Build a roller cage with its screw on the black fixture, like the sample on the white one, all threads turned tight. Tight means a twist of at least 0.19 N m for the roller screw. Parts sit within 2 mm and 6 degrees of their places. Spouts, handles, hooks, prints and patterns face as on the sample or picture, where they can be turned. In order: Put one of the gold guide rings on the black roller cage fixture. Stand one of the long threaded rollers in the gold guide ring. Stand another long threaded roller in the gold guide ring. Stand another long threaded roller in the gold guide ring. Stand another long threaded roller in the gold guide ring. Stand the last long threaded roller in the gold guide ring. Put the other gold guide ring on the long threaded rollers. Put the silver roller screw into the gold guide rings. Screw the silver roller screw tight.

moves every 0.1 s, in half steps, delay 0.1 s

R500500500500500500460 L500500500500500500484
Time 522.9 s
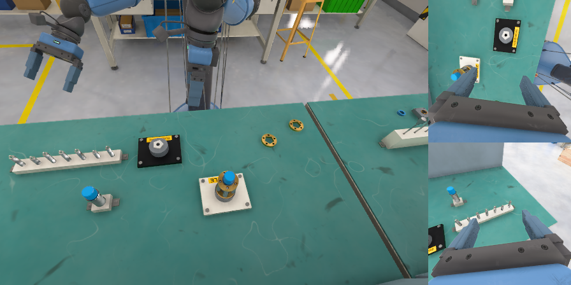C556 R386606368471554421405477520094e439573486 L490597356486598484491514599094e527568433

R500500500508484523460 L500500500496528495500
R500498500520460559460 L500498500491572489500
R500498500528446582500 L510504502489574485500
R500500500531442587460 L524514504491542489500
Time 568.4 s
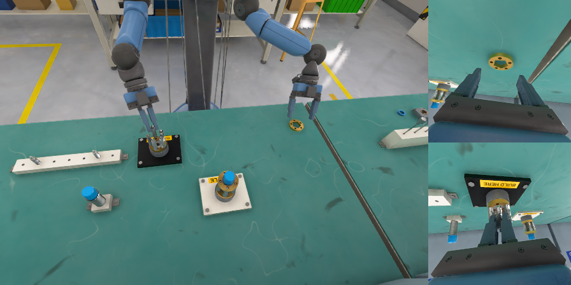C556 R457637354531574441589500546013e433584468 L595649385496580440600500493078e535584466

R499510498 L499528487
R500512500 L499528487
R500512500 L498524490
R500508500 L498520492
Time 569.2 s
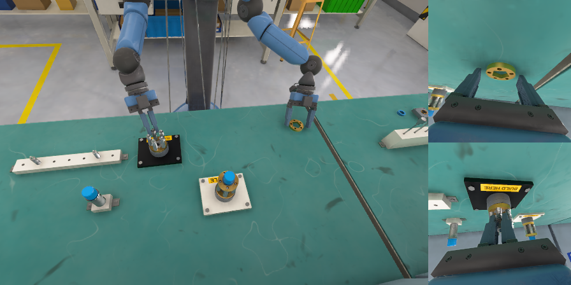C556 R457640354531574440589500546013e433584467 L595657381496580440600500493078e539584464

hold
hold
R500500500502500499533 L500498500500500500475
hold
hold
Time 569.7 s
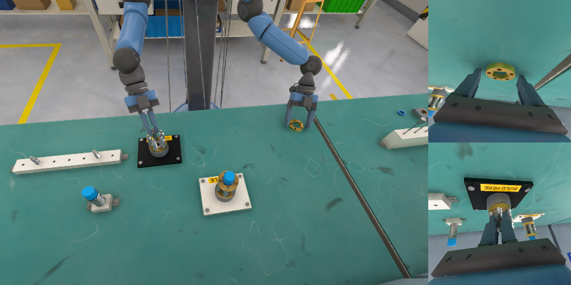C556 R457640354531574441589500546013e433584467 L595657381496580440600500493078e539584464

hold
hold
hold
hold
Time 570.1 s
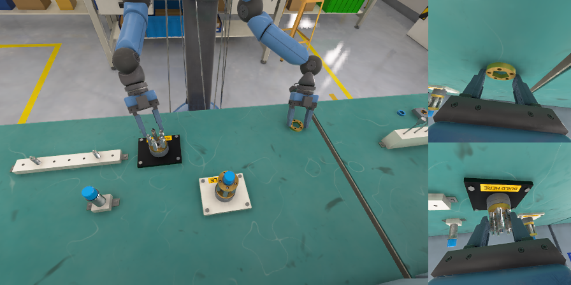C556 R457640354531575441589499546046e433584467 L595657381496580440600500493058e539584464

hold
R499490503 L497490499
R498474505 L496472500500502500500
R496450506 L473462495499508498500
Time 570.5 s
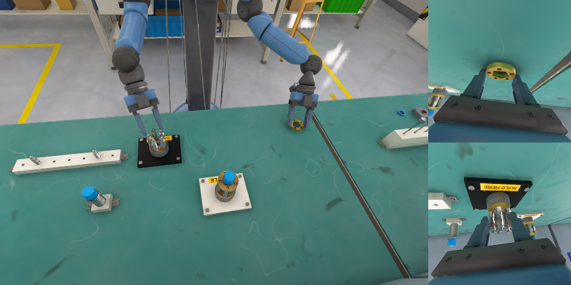C556 R457639354531575441589499546046e433584467 L594656381495580440600500493058e539584464

R493428508 L438462484500516500500
R481436487500504500500 L411468479500520500500
R462468451498514501500 L401474475498520501500
R452494423497520499500 L397478472498520501500
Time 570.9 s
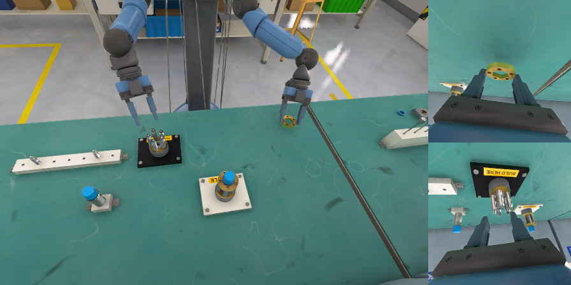C556 R454626352529574440590500544046e433584468 L580648378489580441598500481058e534583469

R449508411499522498500 L396480470498522501500
R447514412500524500500 L395480473498522501500
R448514414498524501500 L395478473501522502500
R448514416498524501500 L396478475501522502500
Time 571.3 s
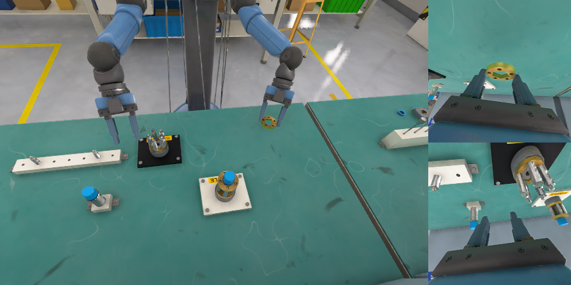C556 R440629331518574435597500525046e432581449 L554643371479580444593500464058e534583476

R447514417500524500500 L398478474498522501500
R448514416500524500500 L396480475498522501500
R450514415498524501500 L395478473499522503500
R458514422499520503500 L397478472501522502500
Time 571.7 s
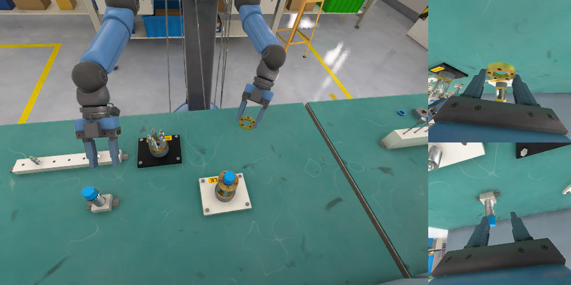C556 R430631314507573432600499510046e431576435 L534639367471580448587499451058e537583476

R473514431501514502500 L397480472500522500500
R486512445500508500500 L396480475498522501500
R495510460 L396478475499522503500
R501506478 L396476475501522502500
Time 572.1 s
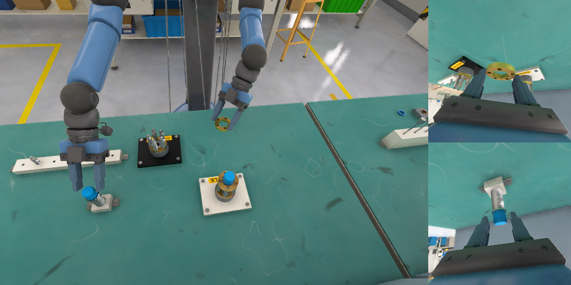C556 R425635300501573432600500501046e429564416 L511635361463580453578499437058e540584469

R501502488 L398478474500522500500
L398478474500522500500
L396478475501522502500
R500500500 L396478475501520502500
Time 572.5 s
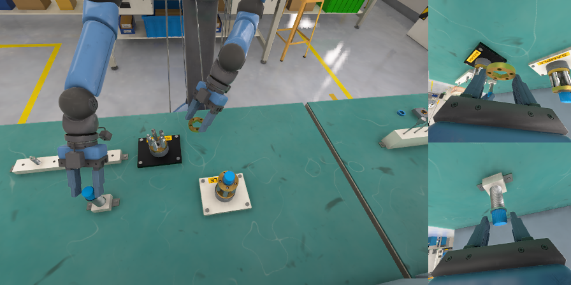C556 R425635298500573432600500501046e429559410 L488631355456580460567499425058e538584457

L398478474500520500500
L402482474500520500500
L411490473500516500500
L432502476498510501500
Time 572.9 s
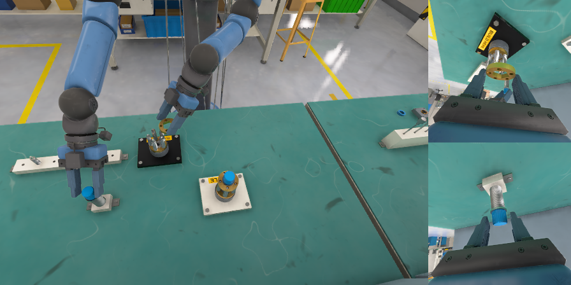C556 R425635297500573432600500501046e429559410 L464627349450580468554500416058e529580440

L462512484
L484514490
L494508496
hold
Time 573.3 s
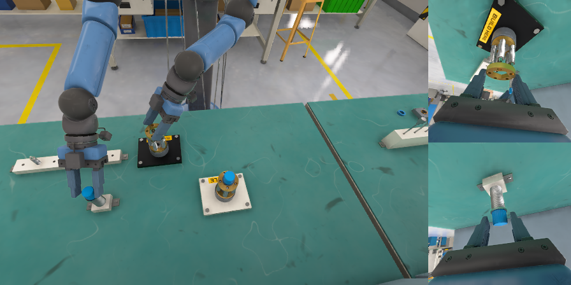C556 R425635297500573432600500501046e429559410 L458629346449580468552499415058e526579436

hold
L500500500
hold
L500498500
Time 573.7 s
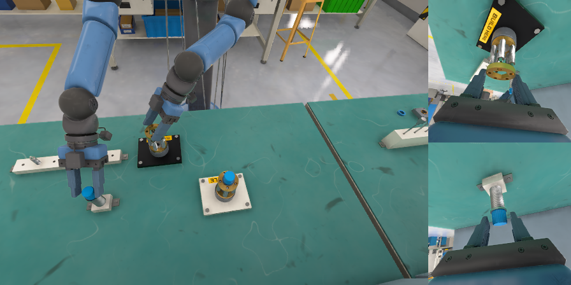C556 R425635298500573432600500501046e429559410 L458630347449580468552499415058e525578436

hold
hold
L501498502
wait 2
L500502500
L500508500
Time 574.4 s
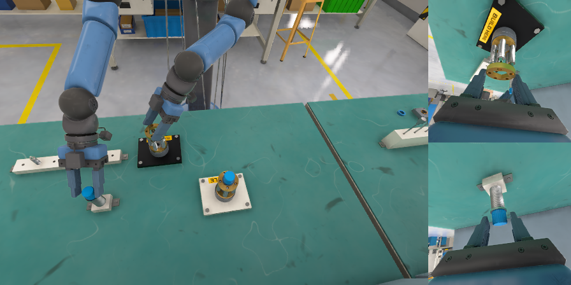C556 R425635297500573432600500501046e429559410 L458630347449580468552499415058e525578436

L500512500
L500512500
L501510502
L501506502
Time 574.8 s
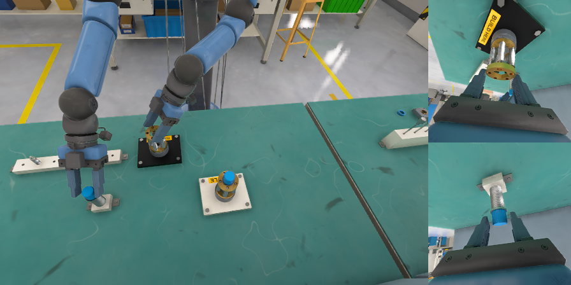C556 R425635297500573432600500501046e429559410 L458632346449580468552499415058e525578435

L501502502503500501500
hold
L500500500500500500500
hold
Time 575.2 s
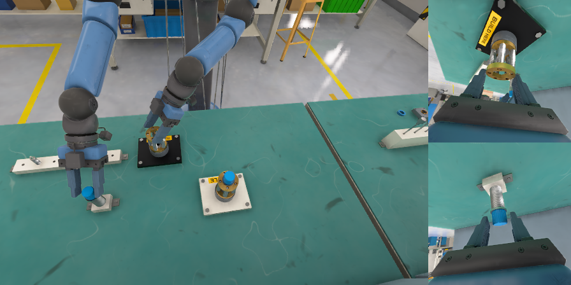C556 R425635297500573432600500501046e429559410 L458633347449580469552501415058e525578435

hold
R501498502500500500478 L501500502500500500520
hold
R500500500
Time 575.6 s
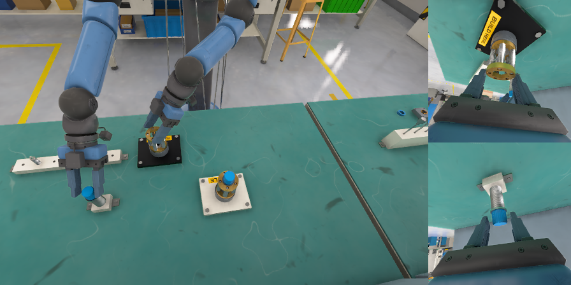C556 R425635298500573432600500501046e429559410 L458633347449580469552500415058e525578435

hold
L500498500
hold
R500496500 L503496501
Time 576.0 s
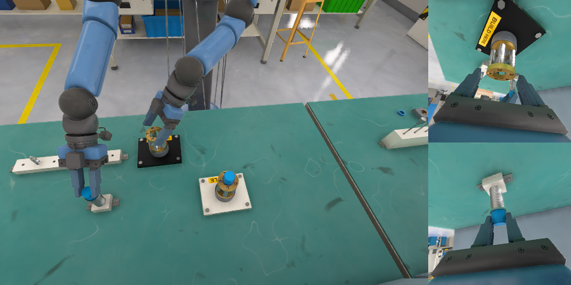C556 R425635297500573432600500501029e429559410 L458633347449580469552500415078e525578435

R501478502 L509482505
R500460504500498500500 L522468510
R506456523498484501500 L552464513498492501500
R515462548498472501500 L579468514498484501500
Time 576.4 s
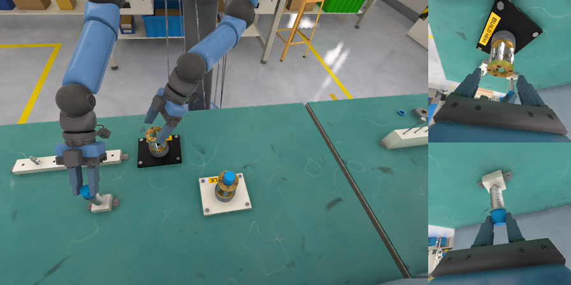C556 R425632298501574432600500501029e429562413 L460629347449580469552500415078e527579437

R527466560498466501500 L594474514498480501500
R533466558497462499500 L604480512498478501500
R537470556497460499500 L607484508500476500500
R538472555500462500500 L604484507500476500500
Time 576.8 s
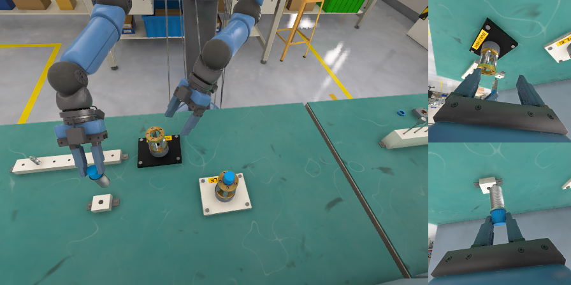C556 R430624310518573434597500526029e428571427 L480624350453579461564500423078e535582448

R538472555500462500500 L606484506498476501500
R538472555498462501500 L607484508498476501500
R538470555498462501500 L607484508498476501500
R539470557500462500500 L605484509498476501500
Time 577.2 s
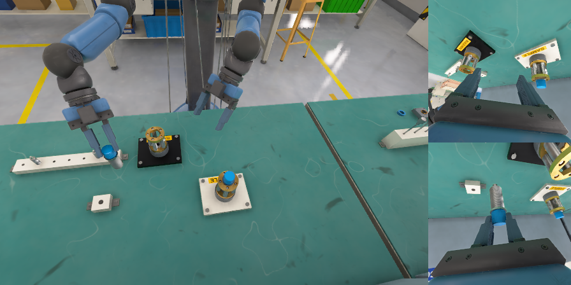C556 R438619322535573442585500553029e428576435 L504620351460579452577500436078e539584458

R537470558500462500500 L601484509500476500500
R537470556499462498500 L594486508500478500500
R537472556499462498500 L571490505498484501500
R537472558500462500500 L545494502499490498500
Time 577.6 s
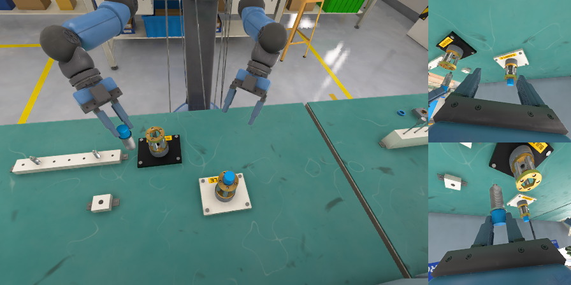C556 R447612335551573455567500575029e428578440 L526616353469578446587500450078e540584464

R539474557500462500500 L524496500499494498500
R541478552500464500500 L512496501
R544498528500478500500
R543516507500492500500
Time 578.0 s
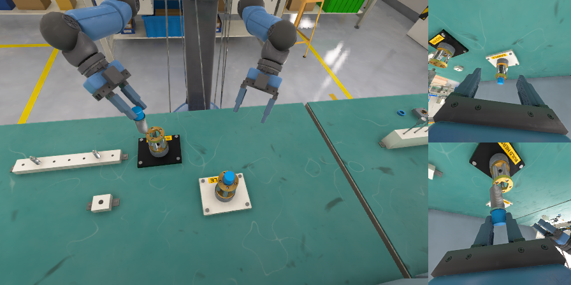C556 R455607347561574470543501590029e429578442 L533615354472578444589500455078e540584465

R526524499
R508522498
R500514500
hold
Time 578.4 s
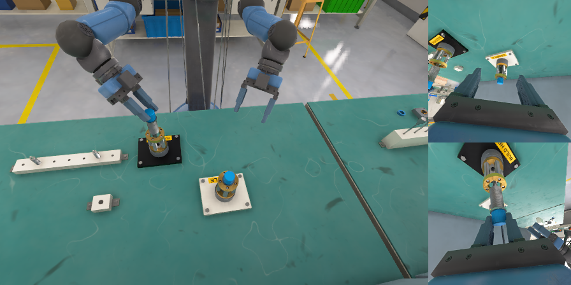C556 R462612347562574473540501592029e431579443 L533616354472578444589500455078e540584465

R498498501
R500498500
hold
hold
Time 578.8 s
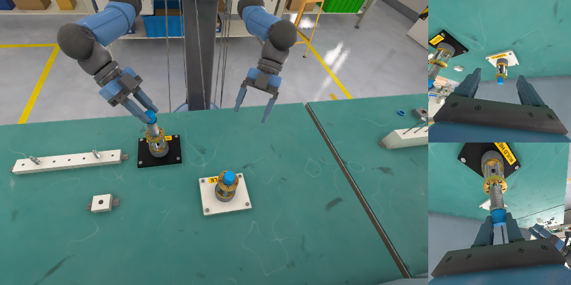C556 R461613347562574473540501592029e431579443 L533615354472578444589500455078e540584465

hold
R498496501499500498500
hold
hold
R501498502
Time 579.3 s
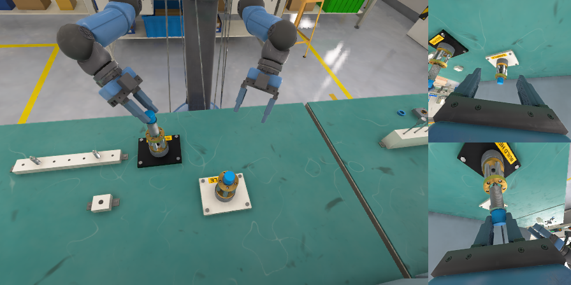C556 R461613347562573472540501592029e430579443 L533615354472578444589500455078e540584465

hold
hold
R500502500
R500506500
R500508500
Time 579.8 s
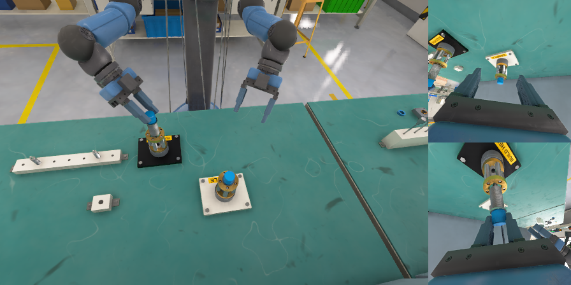C556 R462613347562573472540501592029e431579443 L533615354472578444589500455078e540584465

R501510502
R501508502
R501508502
R500508500
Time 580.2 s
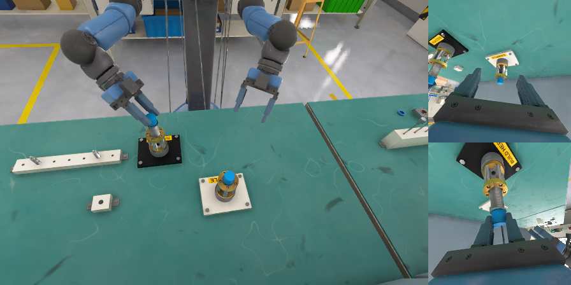C556 R462616347562573472540501592029e431579443 L533615354472578444589500455078e540584465

R498506501
hold
hold
R501498502
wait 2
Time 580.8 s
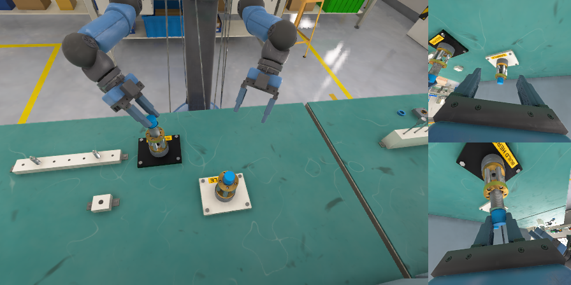C556 R462617347562573472540501592029e431579443 L533615354472578444589500455078e540584465

hold
R500512500
R500526500
R498532501
R498532501
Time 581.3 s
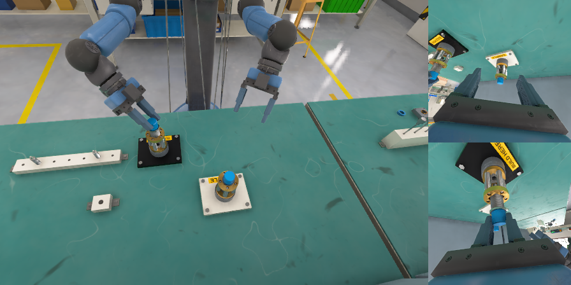C556 R462622347562573472540501592029e431579443 L533615354472578444589500455078e540584465

R498524501
R501514502500502500500
R501504497500516500500
R499502498500532500500
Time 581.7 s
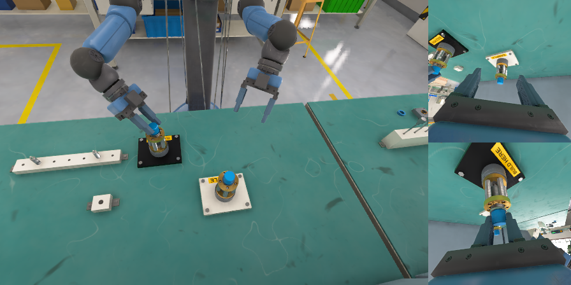C556 R462626347562573472542500591029e431579443 L533615354472578444589500455078e540584465

R499502498500538500500
R499502498500538500500
R499502498500536500500
R499502498500536500500
